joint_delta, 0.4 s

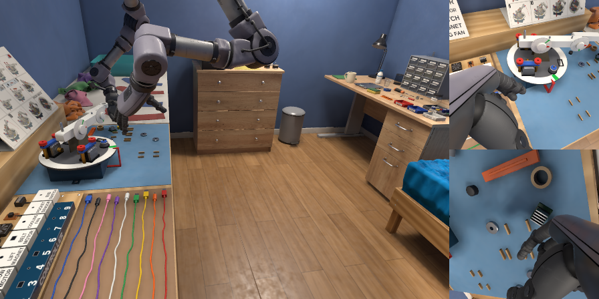R joints -37 32 81 93 -64 43, 68 -292 91, -4 100 -9, 13 -8 -99, 24, tips 15 19 125, 23 73 126, 5 44 74, -11 40 66, -27 38 59. L joints -35 26 138 51 -86 0, 180 211 269, -53 -26 -81, -77 55 32, 96, tips 15 12 123, 26 -105 124, 5 -106 125, -16 -106 122, -40 -102 103. Torso joints 772. Base. Camera 514 935 568, -60 -65 -46, -75 65 5

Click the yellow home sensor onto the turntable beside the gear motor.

R535498462480417821499t500500499i500500500m500500500r500500500l500500500 B500500500
